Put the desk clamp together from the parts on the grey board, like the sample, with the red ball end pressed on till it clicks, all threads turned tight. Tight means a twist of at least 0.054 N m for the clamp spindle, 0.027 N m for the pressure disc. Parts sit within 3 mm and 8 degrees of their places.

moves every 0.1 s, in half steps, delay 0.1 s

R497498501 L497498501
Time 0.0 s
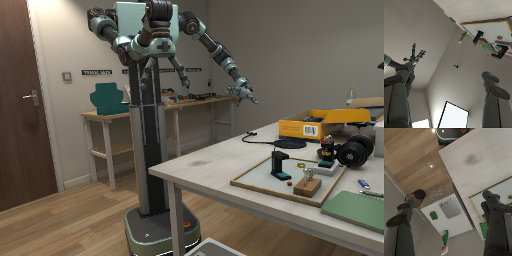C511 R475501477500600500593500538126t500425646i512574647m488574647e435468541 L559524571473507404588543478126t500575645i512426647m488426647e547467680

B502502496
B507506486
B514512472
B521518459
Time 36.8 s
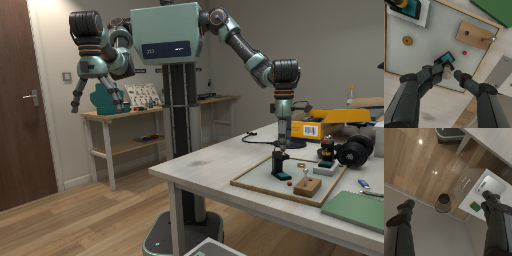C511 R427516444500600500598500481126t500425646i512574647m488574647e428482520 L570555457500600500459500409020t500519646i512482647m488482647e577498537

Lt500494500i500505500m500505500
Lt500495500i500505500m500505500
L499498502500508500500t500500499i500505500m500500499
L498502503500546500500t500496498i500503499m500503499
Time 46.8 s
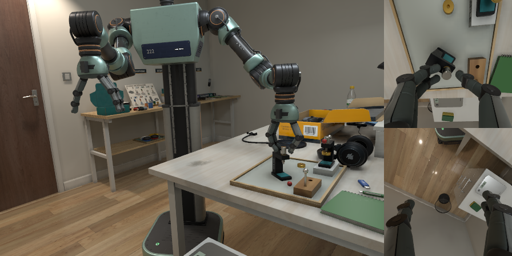C511 R427516444500600500598500481126t500425646i512574647m488574647e428482520 L571558457500600500574500433031t500524645i512476646m488476646e576499537

L499496504498384499500i500502501m500501501
L498496503498384499500
L498496503500384500500m500501500
L497494505500386500500
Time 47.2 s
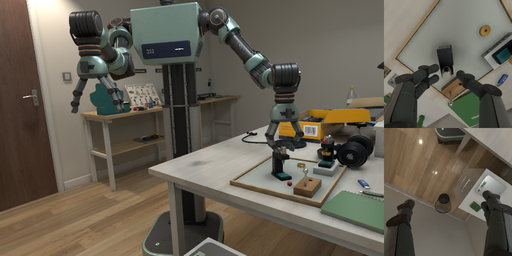C511 R427516444500600500598500481126t500425646i512574647m488574647e428482520 L571558458501600500599499514033t500525645i512475647m488475647e576499537

L497496505500386500500
L498496503500384500500
L498496503498384499500
L498496503498386499500
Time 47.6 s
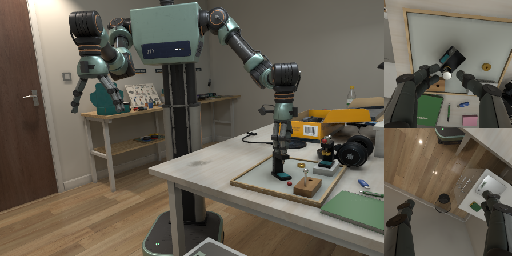C511 R427516444500600500598500481126t500425646i512574647m488574647e428482520 L571558458500600501554499584032t500525645i512476647m488476647e577499537

L496498502500384500500
L496498502500384500500
L496498502500384500500
L497496501498384499500
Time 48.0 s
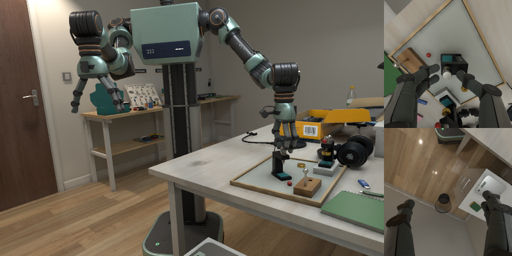C511 R427515444500600500598500481126t500425646i512574647m488574647e428482520 L570558458500600501472499596032t500525645i512476647m488476647e576499538

L497496501498384499500
L497498501500386500500
L497498501500386500500
L497496501498386499500t500499501i500503500m500502500
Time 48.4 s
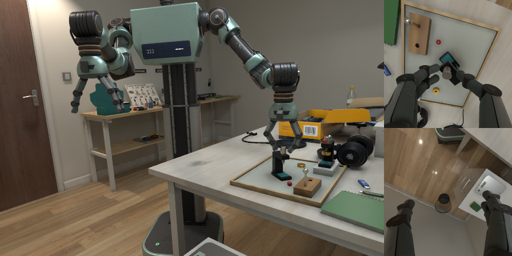C511 R427515444500600500598500481126t500425646i512574647m488574647e428482520 L570558458500600500408500540032t500525645i512476647m488476647e576499537

L499496502498384499500t500496501i500505500m500505500
L500498500500386500500t500496500
L500498500500382500500t500498500i500502500m500501500
L500498500500388500500t500494498i500505498m500504499
